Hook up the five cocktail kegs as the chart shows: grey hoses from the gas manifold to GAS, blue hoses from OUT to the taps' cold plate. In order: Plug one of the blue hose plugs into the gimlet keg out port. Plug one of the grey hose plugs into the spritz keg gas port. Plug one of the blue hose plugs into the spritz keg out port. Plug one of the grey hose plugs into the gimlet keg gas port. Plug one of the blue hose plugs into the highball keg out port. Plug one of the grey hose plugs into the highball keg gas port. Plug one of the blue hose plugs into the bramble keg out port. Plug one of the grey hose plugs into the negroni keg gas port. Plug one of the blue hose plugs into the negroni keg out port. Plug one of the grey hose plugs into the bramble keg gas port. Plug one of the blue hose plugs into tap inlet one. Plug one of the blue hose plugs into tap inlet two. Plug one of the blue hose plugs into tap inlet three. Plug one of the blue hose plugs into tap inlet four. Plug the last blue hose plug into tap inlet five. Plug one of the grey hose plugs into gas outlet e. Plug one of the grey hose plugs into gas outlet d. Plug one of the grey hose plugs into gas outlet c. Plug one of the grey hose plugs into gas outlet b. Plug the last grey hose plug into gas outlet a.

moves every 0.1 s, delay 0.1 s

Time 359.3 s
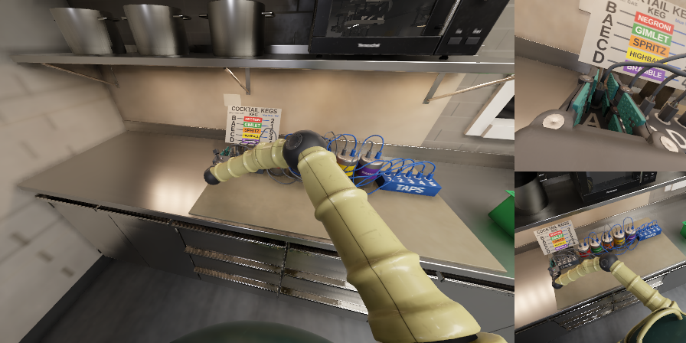C537 R460625465519500598598501481018e533560352

hold
R501498500501500499511
hold
hold
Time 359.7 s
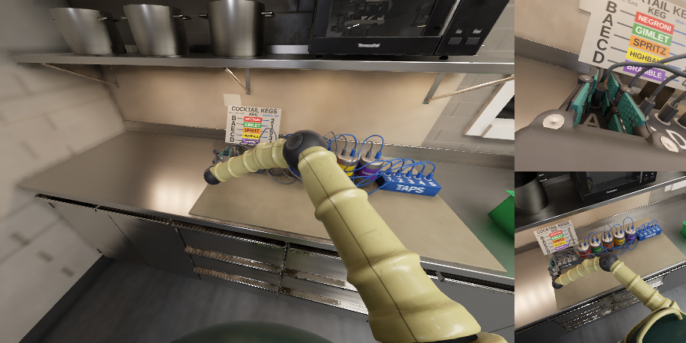C537 R460625465519499598598500481030e533561352

R499500499
R497500493
R495499483
R494497471e500487498
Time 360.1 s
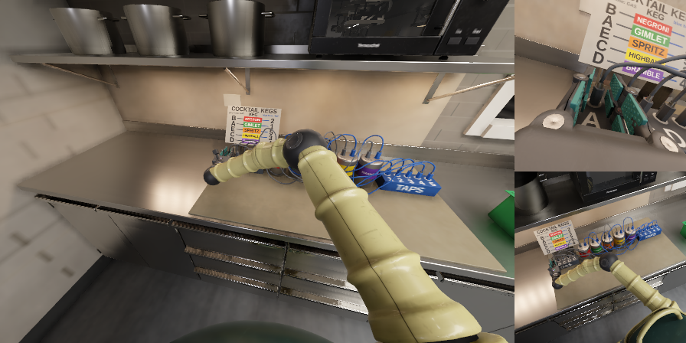C537 R459625461519499598598500481029e533559352

R492496461e500483497
R490494456e500481496
R490492454e499480495
R490490455500501500531e498481495
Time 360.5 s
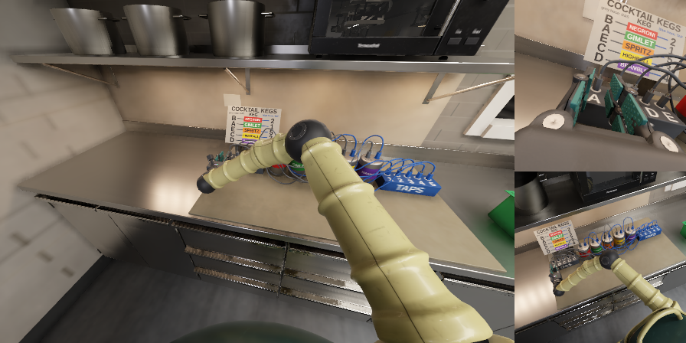C537 R456622443519499598598500481029e534551350

R491489458e498483495
R493489465e499486496
R494491471e498488496
R495492478e498491497
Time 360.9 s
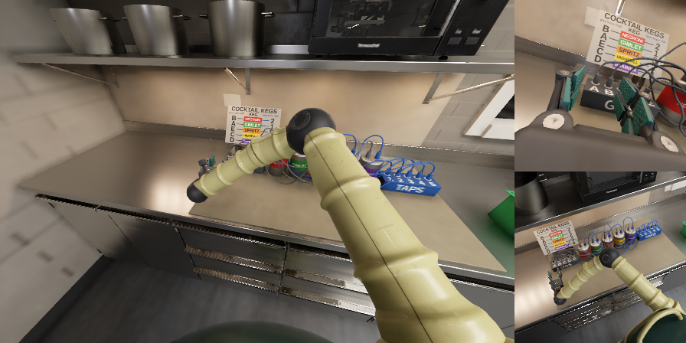C537 R452618428519499598598500481060e533544348

R496495484e497495498
R497497491e498496498
R499498496
hold
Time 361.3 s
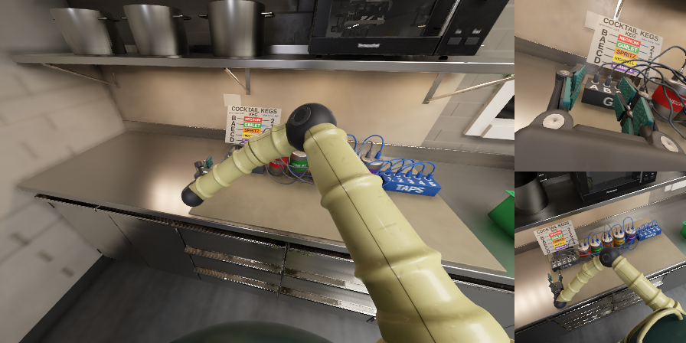C537 R451616423519499598598500481060e533542348

hold
hold
hold
hold
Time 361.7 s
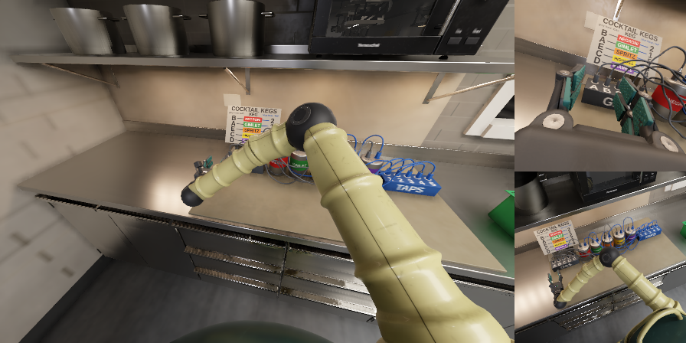C537 R451616423520499598598500480060e533542348

hold
hold
hold
hold
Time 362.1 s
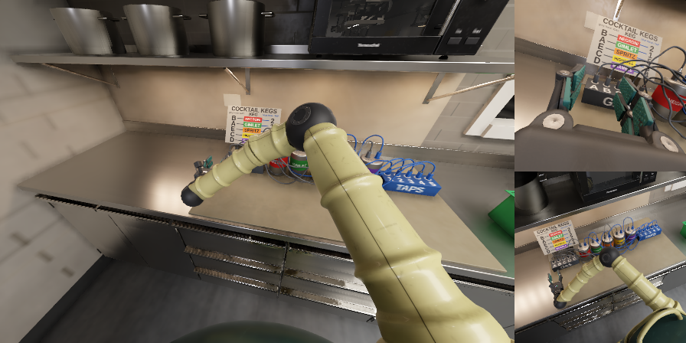C537 R451616423520499598598500480060e532542348

done
